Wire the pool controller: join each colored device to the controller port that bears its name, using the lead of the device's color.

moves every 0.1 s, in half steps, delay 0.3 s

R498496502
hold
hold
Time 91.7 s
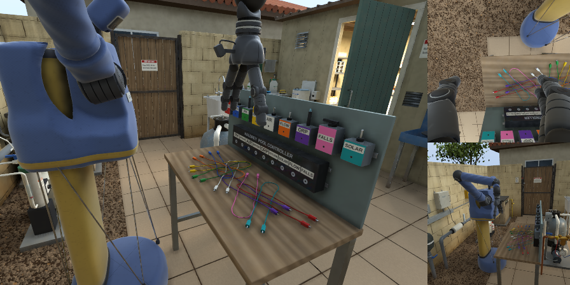C519 R520526392499600501465499594152t500408677i515590678m485590678e420417348

hold
R496498501
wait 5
R497494504
R497484504e503492496
R496472501e503480496
R496462501e501468496
R496454501e500462498
R498446502e500458500
R497448504e500460498
R497454504e503462496
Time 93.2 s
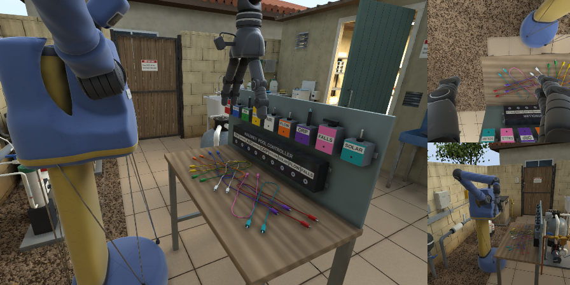C519 R520520392499600500465499594152t500408677i515590678m485590678e420410348

R498456502e503464495
R498456502e503464496
R496458501e503464496
R496456501e503464496
R496458501e503466495
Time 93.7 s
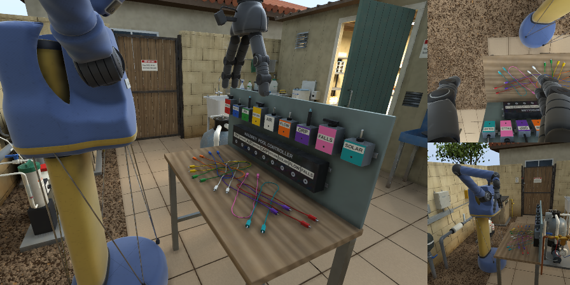C519 R520506392499600501465499594152t500408677i515590678m485590678e419398348

R498458502e503464495
R498454502e503462496
R497454504e503462496
R495456503e503464496
R496458501e503464496
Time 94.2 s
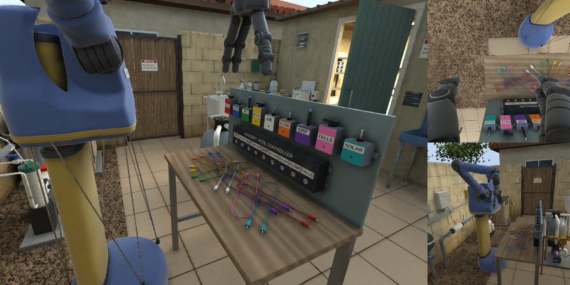C519 R520496392499600501465499594152t500408677i515590678m485590678e419387348

R496460501e503464496
R498460502e503464495
R498464502e505466493
R495474503e506476491
R495486503e504490493
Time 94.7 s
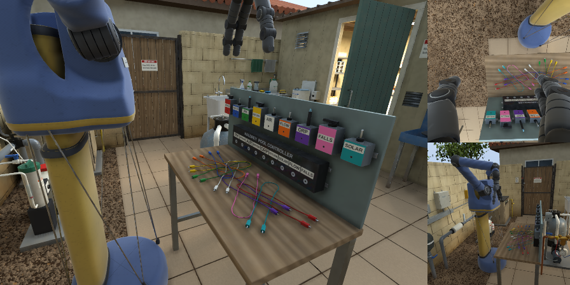C519 R520484392499600500465499594152t500408677i515590678m485590678e420376348

hold
hold
hold
hold
hold
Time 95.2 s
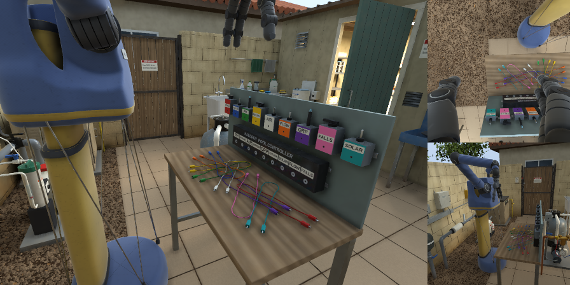C519 R520481392499600501465499594152t500408677i515590678m485590678e420373347

B493497499
B480491498
B467485497
B459481496
B458480496
B466484497
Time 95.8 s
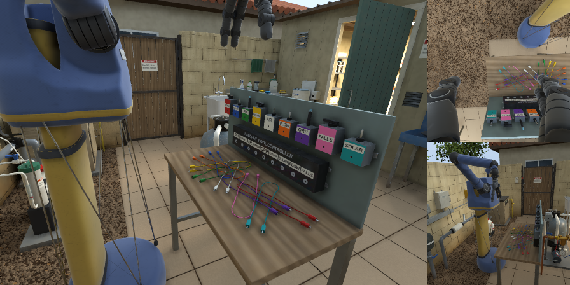C519 R512482384499600500466499594152t500408677i515590678m485590678e412373341

B480491498
hold
hold
hold
hold
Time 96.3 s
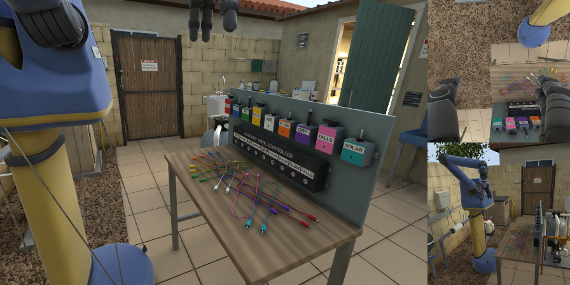C519 R501481372500600501466499594152t500408677i515590678m485590678e401372330

hold
hold
hold
hold
hold
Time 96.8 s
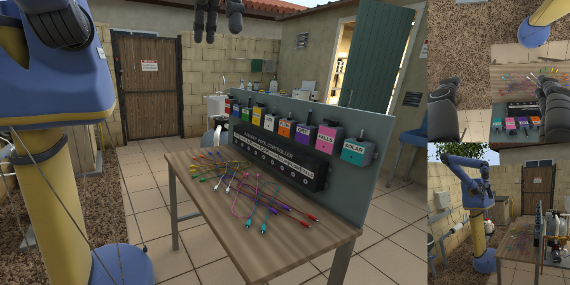C519 R501481372499600501467499594152t500408677i515590678m485590678e400373329

R497498504
hold
R493500496
R495502497502500498500
R496504499502502498500
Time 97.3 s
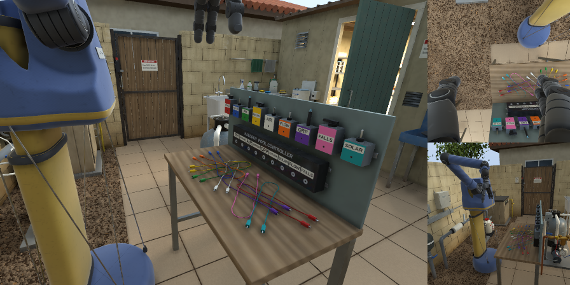C519 R501482373499600500467499594152t500408677i515590678m485590678e400373330

R498506500502502500500
R498510498504502501500
R496512497
R495514495504502499500
R495516495504502499500e501530474
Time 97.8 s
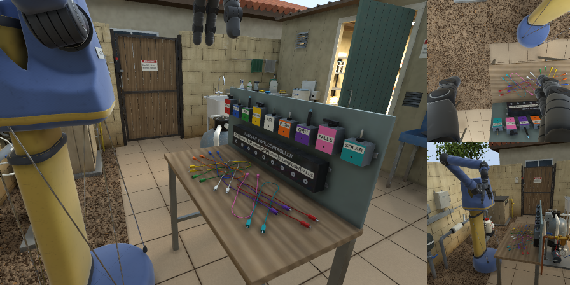C519 R501484371499600503468497595152t500408677i515590678m485590678e400375327

R495518495506502501500e504534472
R495522497506502501500e505536473
R496524497506502501500
R496526497506504499500
R496530499506504499500e502544470
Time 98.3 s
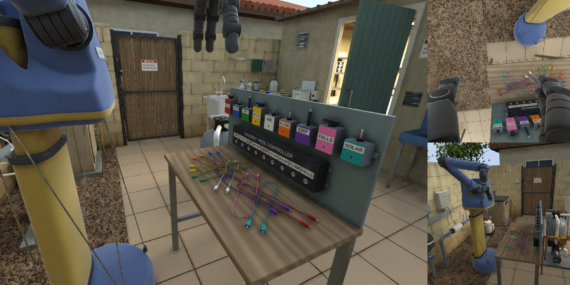C519 R501490370499600508470492595152t500408677i515590678m485590678e400382321

R496532499508502502500e506548469
R496534501508502502500e508548469
R497536504508502500500e506550469
R497540505508502500500e508554469
R498542508510502502500e510556469
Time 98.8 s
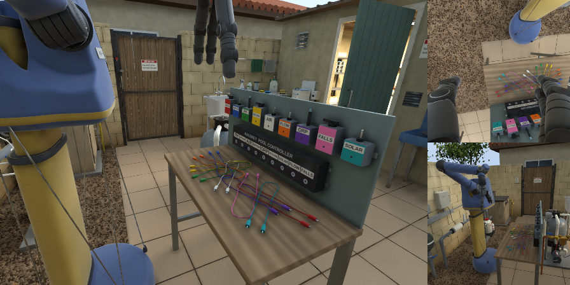C519 R501498369498599515472485595152t500408677i515590678m485590678e401393314

R498544510510502502500e512560470
R499546514510502502500e512560472
R498546518510502502500e516562473
R500548520510500502500e518566473
R501550525510500502500e519566475
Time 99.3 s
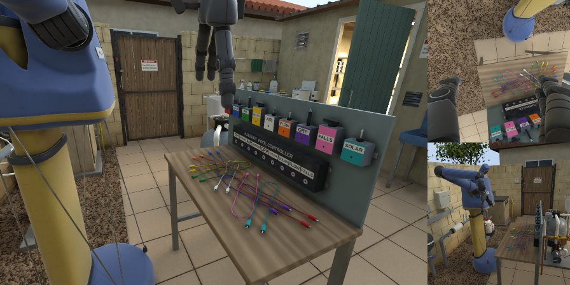C519 R501511372497597524474476594152t500408677i515590678m485590678e403408306

R500552529510500502500e522568480
R501550535510500502500e526568483
R502552539510500502500e526570483
R502552543510498502500e529570485
R503552547512496502500e533568490
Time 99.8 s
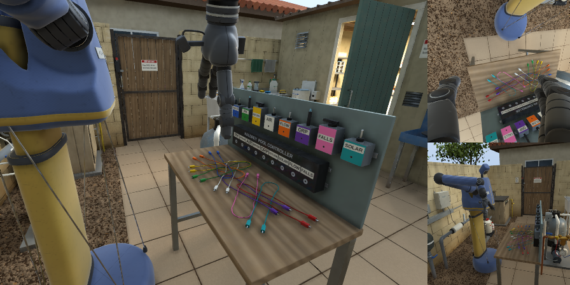C519 R502525379495594533475467591152t500408677i515590678m485590678e409426300

R504552550509496504500e536570491
R504550554509496504500e540572496
R504548560510496502500e539568500
R503548566510496502500e542566504
R502544570508494502500e547568507
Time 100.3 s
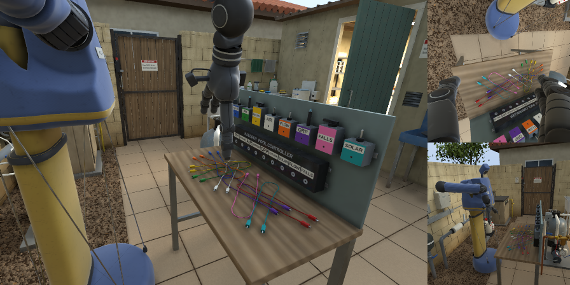C519 R504540392490590542474457587152t500408677i515590678m485590678e419446297

R504542572508494502500e549562512
R504540574508494502500e552562516
R501540578507492504500
R501536586508490502500
R499536587506490501500
